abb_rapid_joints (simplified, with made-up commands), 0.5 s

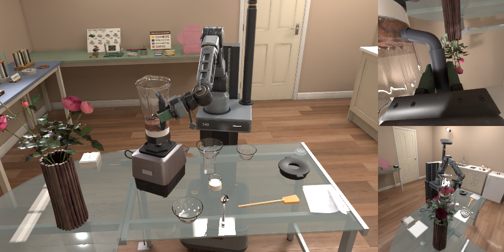R joints 2 25 103 -81 61 -62, 565 -182 418, 27 -87 -40, 95 32 -5, 27. Torso joints 587. Base. Camera 1635 140 927, -88 -17 -45, -18 98 -3
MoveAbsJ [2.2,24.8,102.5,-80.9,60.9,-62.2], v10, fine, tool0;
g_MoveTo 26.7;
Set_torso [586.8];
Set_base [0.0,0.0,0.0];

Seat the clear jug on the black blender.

MoveAbsJ [1.6,20.7,108.9,-85.8,56.4,-62.2], v60, fine, tool0;
g_MoveTo 0.0;
